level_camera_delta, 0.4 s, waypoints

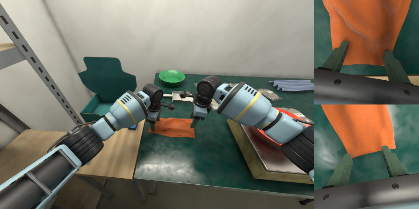R 179 447 373, -9 100 2, 21 0 98, 55. L -8 501 395, 5 100 -1, -32 1 -95, 64. Base. Head 5 42. Camera 517, 0 67 74, 100 0 0

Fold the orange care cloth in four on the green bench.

R501503501500529502493 L499502500500500500500 B500500500
